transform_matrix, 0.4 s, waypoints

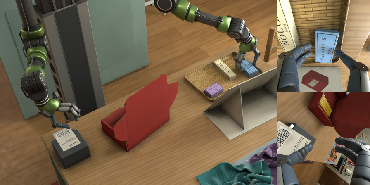R 474 -270 168, 53 53 -66, 41 53 75, 54, tips 0 -36 134, 12 35 135, -12 35 135. L 551 636 43, 14 -3 -99, 20 98 0, 64, tips 0 41 145, 12 -40 147, -12 -40 147. Base. Camera 1532 -592 1293, -63 38 -68, 57 82 -7
right matrix: -0.745 0.405 0.531 0.474 0.664 0.528 0.529 -0.270 -0.066 0.747 -0.662 0.168; gripper: 0.054; thumb: 0.000 -0.036 0.134; index: 0.012 0.035 0.135; middle: -0.012 0.035 0.135
left matrix: -0.971 0.197 0.136 0.551 0.195 0.980 -0.029 0.636 -0.139 -0.002 -0.990 0.043; gripper: 0.064; thumb: 0.000 0.041 0.145; index: 0.012 -0.040 0.147; middle: -0.012 -0.040 0.147
base: 0.000 0.000 0.000

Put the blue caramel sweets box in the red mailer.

right matrix: -0.751 0.398 0.528 0.473 0.657 0.532 0.534 -0.271 -0.068 0.748 -0.660 0.167; gripper: 0.055; thumb: 0.000 -0.037 0.133
left matrix: -0.972 0.189 0.137 0.552 0.187 0.982 -0.030 0.635 -0.140 -0.004 -0.990 0.036; gripper: 0.061; thumb: 0.000 0.038 0.145; index: 0.012 -0.037 0.147; middle: -0.012 -0.037 0.147
base: 0.000 0.001 0.000
